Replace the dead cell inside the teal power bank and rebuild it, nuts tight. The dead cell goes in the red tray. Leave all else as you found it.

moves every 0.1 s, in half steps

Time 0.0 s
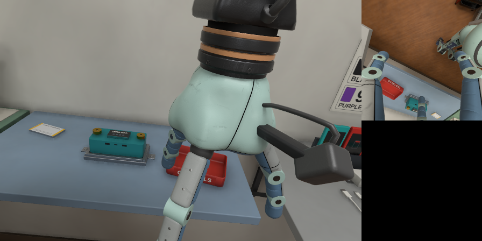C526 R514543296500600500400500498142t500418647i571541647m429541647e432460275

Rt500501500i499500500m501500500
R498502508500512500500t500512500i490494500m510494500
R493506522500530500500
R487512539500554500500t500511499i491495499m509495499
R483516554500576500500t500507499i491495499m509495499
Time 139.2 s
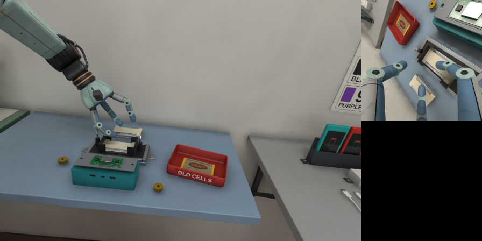C526 R466580407564576498424565501070t500456647i537521647m463521647e419495330

R504512611502498495500
R503526596502498495500
R502542560
R502550529
R501542511
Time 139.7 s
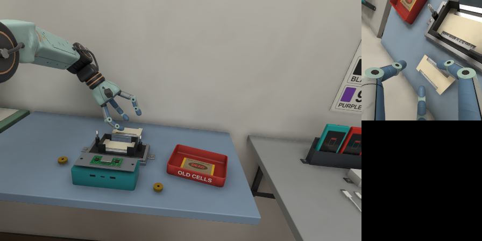C526 R466588427566575499425566500072t500456647i538522647m462522647e419522343

R499530503
R500516500
hold
R500500500
hold
hold
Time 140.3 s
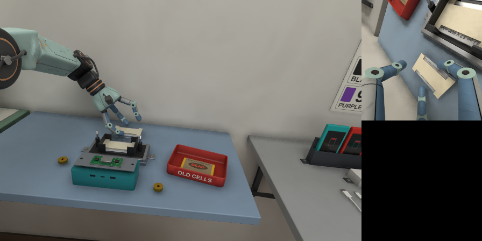C526 R466592428567574499426567501072t500456647i538522647m462522647e419524344

R500504500
R500510500t500506500i495497500m505497500
R500512500t500512500i489494500m510494500
R498510501t500512500i489494500m510494500
R498508501t500502500i497498499m503499500
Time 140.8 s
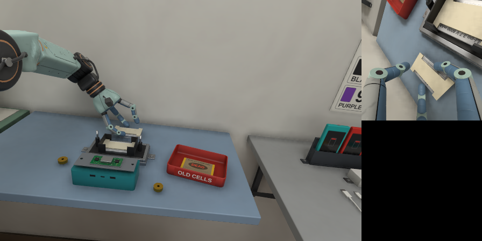C526 R466594428567574499426567501057t500463647i532519647m468518647e419525344

Rt500503499i494496498m506497499
Rt500506498i489495496m510495497
R502504499i488495496m512495496
Rt500505498
R500502500t500502499
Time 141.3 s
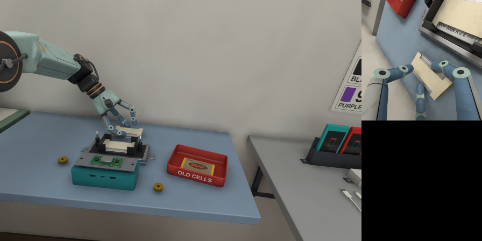C526 R466595428567575499425567501048t500472645i530514646m469514646e419525344

Ri488497497
hold
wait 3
R500498500501500502500
R500496500500500504500
R500492500
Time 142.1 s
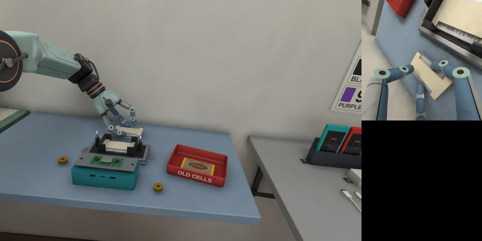C526 R466595428565576499424565501047t500473644i531513646m469513646e419525344

R500486500
R499464498
R500442491
R500436457
R501448420
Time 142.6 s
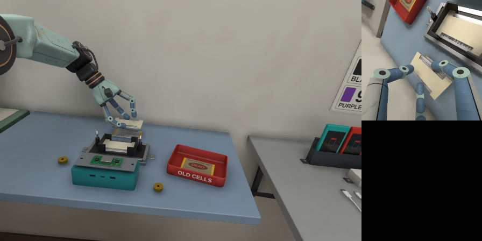C526 R466584424565576500424565501047t500473644i531513646m469513646e419514340

R500468401
R498490402
R499502417498502501500
R500506436
R499508460
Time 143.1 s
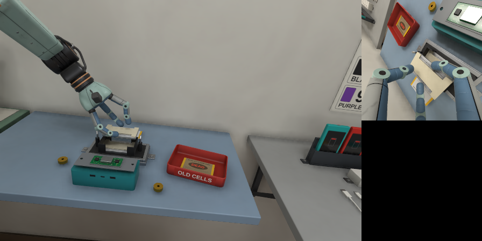C526 R466581401565576500424565501047t500473644i531513646m469513646e419490326

R499510478
R500508491
hold
hold
hold
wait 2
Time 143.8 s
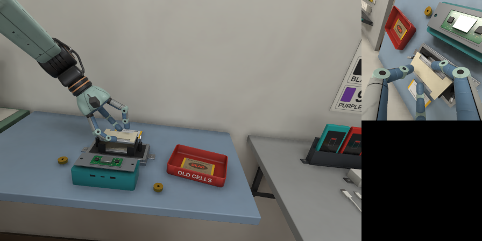C526 R466582398565576499424565501047t500473644i531513646m469513646e419489325

hold
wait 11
R498500501490500507500
R497500504481498512500
R497504504486498507500
R498508501
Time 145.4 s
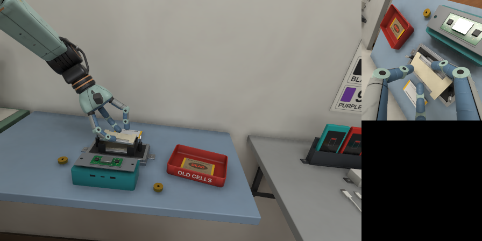C526 R465583398561579492421561494047t500473644i531513646m469513646e420491327

R502506499
hold
R500504500499500494500
R498506501501500488500
R497504504
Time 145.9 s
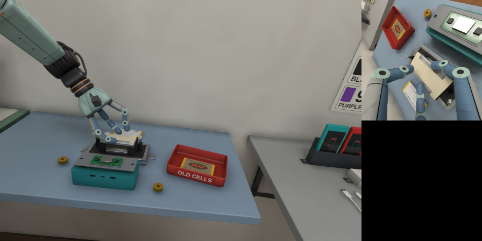C526 R465584398565576493424565495047t500473644i531513646m469513646e419493328

hold
R499502498509502500500
R500504496518500500500
R500502496513500500500
R498502496
